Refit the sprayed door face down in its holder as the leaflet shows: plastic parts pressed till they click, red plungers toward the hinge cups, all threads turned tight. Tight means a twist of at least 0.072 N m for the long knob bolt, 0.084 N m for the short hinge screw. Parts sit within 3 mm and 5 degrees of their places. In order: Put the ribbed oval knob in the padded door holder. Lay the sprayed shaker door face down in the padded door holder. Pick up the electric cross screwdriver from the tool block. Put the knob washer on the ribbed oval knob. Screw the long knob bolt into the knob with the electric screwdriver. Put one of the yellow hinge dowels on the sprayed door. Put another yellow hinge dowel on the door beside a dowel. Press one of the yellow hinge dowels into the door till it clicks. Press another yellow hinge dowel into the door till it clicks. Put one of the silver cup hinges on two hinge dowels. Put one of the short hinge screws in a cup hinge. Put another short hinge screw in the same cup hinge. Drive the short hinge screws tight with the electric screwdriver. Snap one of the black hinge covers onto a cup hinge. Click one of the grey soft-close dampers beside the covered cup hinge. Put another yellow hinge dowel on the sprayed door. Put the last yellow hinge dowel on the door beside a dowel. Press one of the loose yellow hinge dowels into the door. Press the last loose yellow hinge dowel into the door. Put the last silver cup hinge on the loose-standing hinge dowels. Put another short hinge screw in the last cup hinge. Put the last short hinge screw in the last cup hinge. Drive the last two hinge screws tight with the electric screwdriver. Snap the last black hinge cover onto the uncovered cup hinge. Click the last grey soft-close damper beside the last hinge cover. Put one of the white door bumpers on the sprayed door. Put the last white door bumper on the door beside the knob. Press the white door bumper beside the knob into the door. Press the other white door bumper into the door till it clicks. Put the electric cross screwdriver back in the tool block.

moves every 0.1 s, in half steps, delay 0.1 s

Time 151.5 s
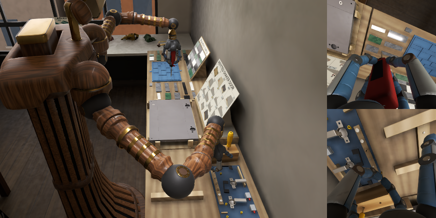C535 R558752477500600499452500588002t500489663i640500663m500511663r360500663e511668383 L515705702498600500407499538038t500530677i530500678m500472677r472500677e413619684

R450494594502504499500e543516561 Lt498475486
R450492594501504502500 Lt498475486
R450494594501504502500 Lt498475486
R450494594 Lt498475486
R451494591502504499500 Lt498475486
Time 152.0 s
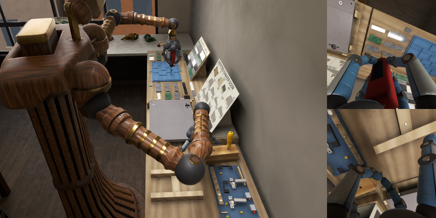C535 R544750504500600499456500590002t500489663i639500663m500511663r361500664e522673400 L515705701498600500407499538038t500530677i530500678m500472677r472500677e413619684

R451494591502504499500e537514587 Lt498475486
R450494594502504499500e536510591 Lt498475486
R450494594e531512595 Lt498475486
R450494594501504502500e527512596 Lt498475486
R450492592 Lt498475486
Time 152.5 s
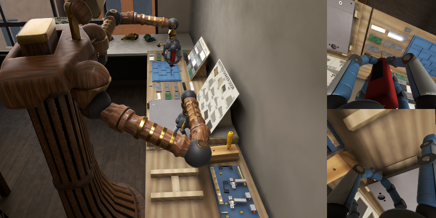C535 R531749530500600500459500591002t500489663i639500663m500511663r361500664e531677423 L515705701498600500407499538038t500530677i530500678m500472677r472500677e413619684

R450494592502504499500 Lt498475486
R450494594 Lt498475486
R450492594502504499500 Lt498475486
R450492592502504499500e505502604 Lt498475486
R450494592502504499500e500498604 Lt498475486
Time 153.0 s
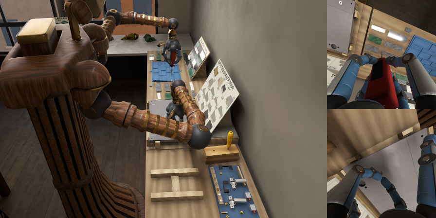C535 R518748557500600499463500593002t500489663i639500663m500511663r361500664e536680451 L515705701498600500407499538038t500530677i530500678m500472677r472500677e413618684

R452494593502504499500e493500606 Lt498475486r537499477
R452492593e488500604 Lt498475486
R450492592502504499500e483498603 Lt498475486
R450494592e477496603 Lt498475486
R452492593502504499500e472494601 Lt498475486
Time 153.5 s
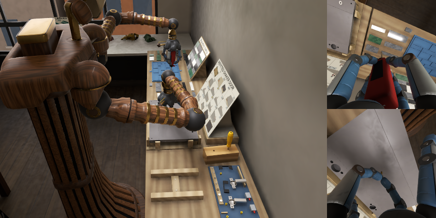C535 R505746583500600499466501594002t500489663i639500663m500511663r361500664e533679480 L515706701498600500407499538038t500530677i530500678m500472677r472499678e413618684

R452492593502504499500e467492600 Lt498475486
R452492593504504499500e464490597 Lt498475486
R451492591504504499500e459490595 Lt498475486
R451492591e453488595 Lt498475486
R452492593504504499500e446486595 Lt498475486
